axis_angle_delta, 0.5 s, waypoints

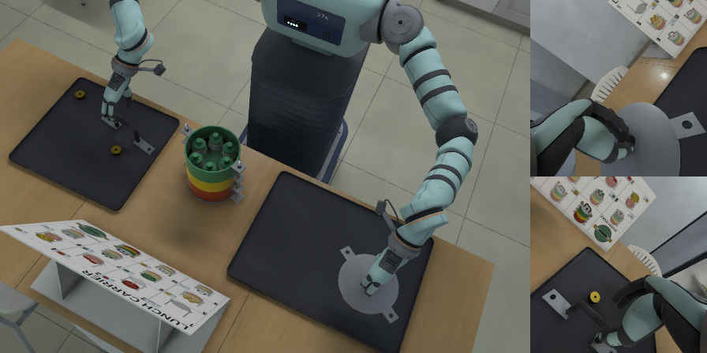R 542 -349 104, 0 0 -100, 97 -24 0, 39, tips 13 14 105, 20 66 105, 6 65 105. L 708 378 141, 0 0 -100, -99 17 0, 13, tips 13 -26 105, 20 -51 105, 6 -52 105. Base. Camera 1118 222 1125, -48 -13 -87, -40 91 8

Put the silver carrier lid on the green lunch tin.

right position: 0.0 0.0 0.0; gripper: 2.7; thumb: 0.0 0.5 0.0; index: 0.0 -0.8 0.0; middle: 0.0 -0.6 0.0
left position: -3.1 -10.2 5.2; rotation: -0.01 -0.05 1.00 6.1; gripper: 0.0; thumb: 0.0 -0.9 -0.2; index: -0.1 0.4 -0.1; middle: 0.0 0.5 -0.1
base: 0.0 0.0 0.0
